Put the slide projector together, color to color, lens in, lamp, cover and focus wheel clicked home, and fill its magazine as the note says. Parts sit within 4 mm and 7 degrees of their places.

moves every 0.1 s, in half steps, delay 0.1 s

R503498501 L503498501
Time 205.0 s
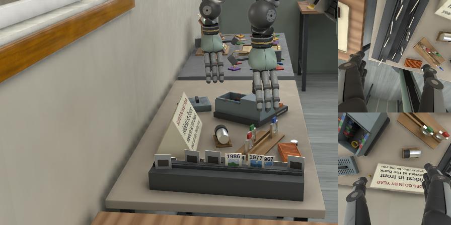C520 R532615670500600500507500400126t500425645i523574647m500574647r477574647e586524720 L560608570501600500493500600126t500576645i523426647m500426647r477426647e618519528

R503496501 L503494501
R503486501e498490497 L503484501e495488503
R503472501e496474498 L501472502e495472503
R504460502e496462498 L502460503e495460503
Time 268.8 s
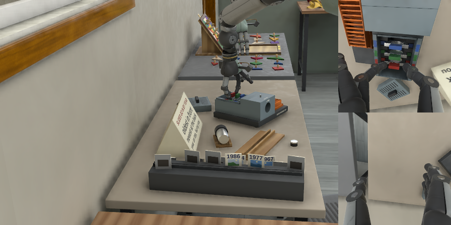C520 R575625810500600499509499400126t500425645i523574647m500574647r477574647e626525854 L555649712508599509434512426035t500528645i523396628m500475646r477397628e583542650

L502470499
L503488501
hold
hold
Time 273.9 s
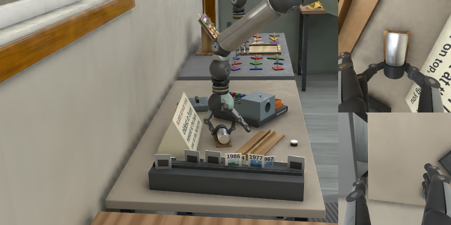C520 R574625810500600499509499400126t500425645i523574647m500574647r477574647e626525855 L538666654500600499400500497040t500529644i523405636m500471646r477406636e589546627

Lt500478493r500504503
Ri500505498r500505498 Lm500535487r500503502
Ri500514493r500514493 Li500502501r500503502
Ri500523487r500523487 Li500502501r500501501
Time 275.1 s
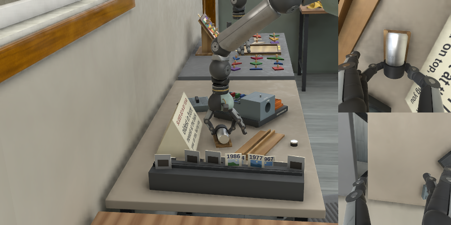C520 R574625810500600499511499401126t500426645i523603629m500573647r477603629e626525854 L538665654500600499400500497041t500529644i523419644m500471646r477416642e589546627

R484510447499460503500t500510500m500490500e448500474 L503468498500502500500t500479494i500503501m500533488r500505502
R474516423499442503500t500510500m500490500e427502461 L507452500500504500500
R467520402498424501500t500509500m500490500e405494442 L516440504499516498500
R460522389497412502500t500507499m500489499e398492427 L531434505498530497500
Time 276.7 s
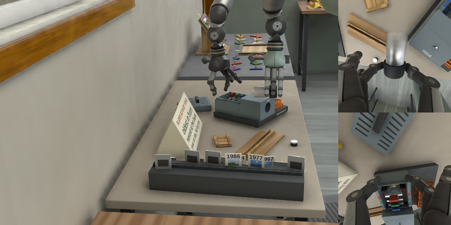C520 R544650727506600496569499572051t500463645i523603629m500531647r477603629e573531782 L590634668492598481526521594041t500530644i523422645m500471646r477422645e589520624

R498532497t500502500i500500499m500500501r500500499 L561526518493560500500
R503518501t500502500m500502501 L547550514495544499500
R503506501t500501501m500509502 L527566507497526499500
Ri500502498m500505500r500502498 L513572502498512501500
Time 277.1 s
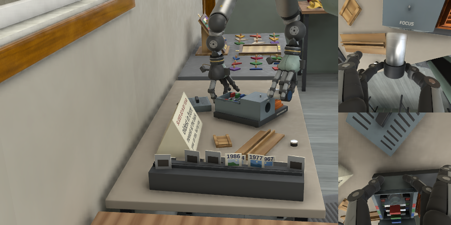C520 R543657726506600496566499575042t500466645i523599632m500527646r477599632e573539777 L601642671485597480562525574041t500530644i523422645m500471646r477422645e585525635

Rt500501500i500502498r500502498 L507566500e501566497
L504550500e510564481
L503530498
Ri500502498r500502498 L502512499
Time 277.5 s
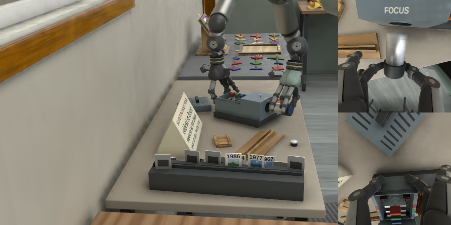C520 R543657726506600496566500575045t500468645i523598633m500530646r477598633e573539777 L602655671484597480564525572041t500530644i523422645m500471646r477422645e585540636

L501502502
hold
Ri500503498r500503498
hold
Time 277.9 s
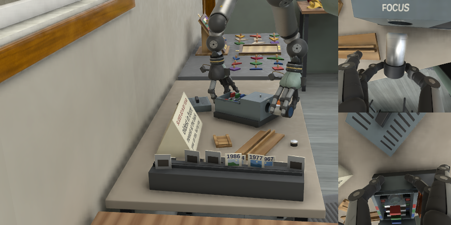C520 R543657726506600496566500575045t500468645i523596635m500531646r477596635e573539778 L602656671484597481564525572041t500530644i523422645m500471646r477422645e586542636

Ri500504497r500504497
Ri500505496r500505496
L504498502
L502500503
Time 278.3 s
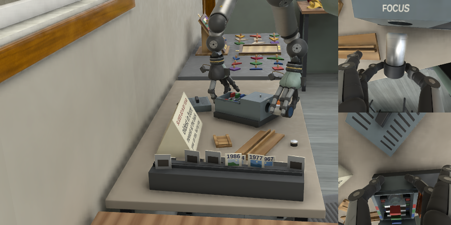C520 R543657726506600496566500575045t500468645i523601631m500531646r477601631e573539778 L602656671484597481564525572041t500530644i523422645m500471646r477422645e586542636

hold
hold
hold
L502498503502502503500
R503498498 L501498506506502506500
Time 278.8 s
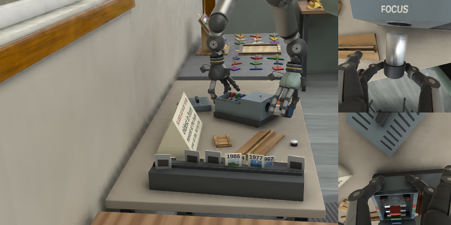C520 R543657726506600496566500575045t500468645i523603629m500531646r477603629e573539778 L602656672484597481564525572041t500530644i523422645m500471646r477422645e586542636

R504498495 L500498507506502506500
R506498494 L497500506
R504498495 L495500507
R504498495 L493498508
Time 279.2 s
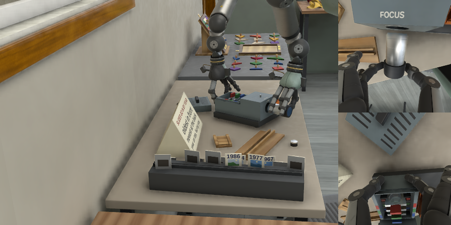C520 R543657725506600496566500575045t500468645i523603629m500531646r477603629e573539777 L601656673480597484565525572041t500530644i523422645m500471646r477422645e586542635

R505498497 L493498508
R505498497 L493498508
L493498508
R503498498 L493498508
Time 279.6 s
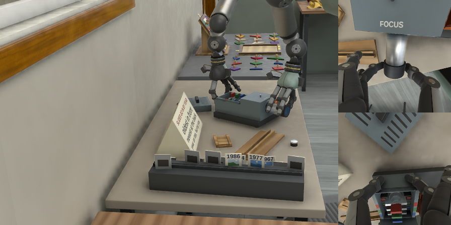C520 R544657724506600496566500575045t500468645i523603629m500531646r477603629e573539777 L599656675480597484565525572041t500530644i523422645m500471646r477422645e586542636

L495496507
hold
L499498503
hold
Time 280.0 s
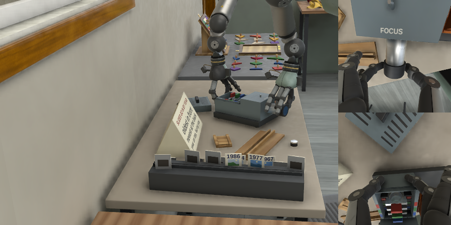C520 R544657724506600496566500575045t500468645i523603629m500531646r477603629e573539777 L598656676480597484565525572041t500530644i523422645m500471646r477422645e585542637

hold
L493498508
L487498514
L486498515
L484496516
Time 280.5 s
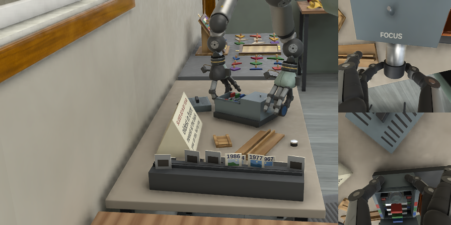C520 R544657724506600496566500575045t500468645i523603629m500531646r477603629e573539777 L597656677481597484565525572041t500530644i523422645m500471646r477422645e585542638

L484496516
Rt500501500 L484498516
L484498516
L484498516
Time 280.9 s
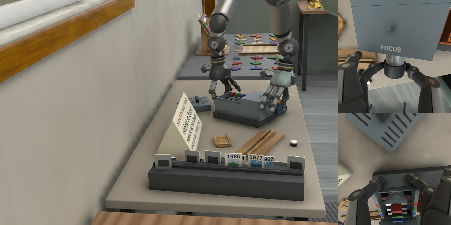C520 R544657724506600496566500575045t500468645i523603629m500531646r477603629e573539777 L594656680481597484565525572041t500530644i523422645m500471646r477422645e585541640

L486496515
Rm500500501 L486496515
L484498516
L485498518
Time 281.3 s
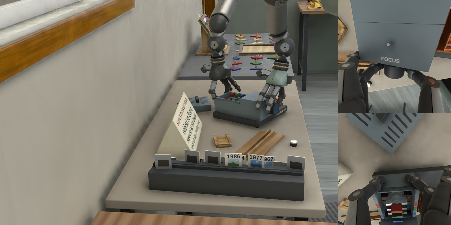C520 R544657724506600496566500575045t500468645i523603629m500531647r477603629e573539777 L590656683481597484565525572041t500530644i523422645m500471646r477422645e584541642

L485496518
L484496516
L486496515
Rm500499499
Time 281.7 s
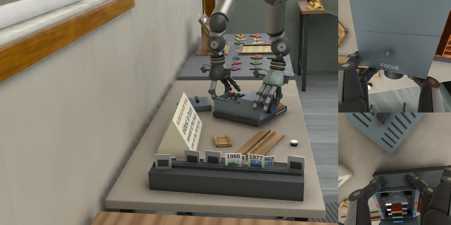C520 R543657725505600496566499575045t500468645i523603629m500531647r477603629e573539777 L588656685481597483565525572041t500530644i523422645m500471646r477422645e584541644

hold
hold
Rt500500501 L496496505t500484496m500525492
L499496503t500494499m500510498
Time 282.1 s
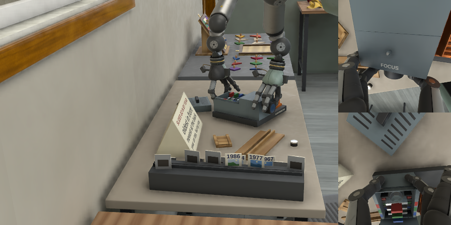C520 R543657725505600496566500575045t500468645i523603629m500531647r477603629e573539777 L588656685481597483565525572041t500530644i523422645m500471646r477422645e584541644

L500496500t500501500m500500501
Rm500499500 Lm500499500
Rt500500499 L500498500
Lt500500499m500499499
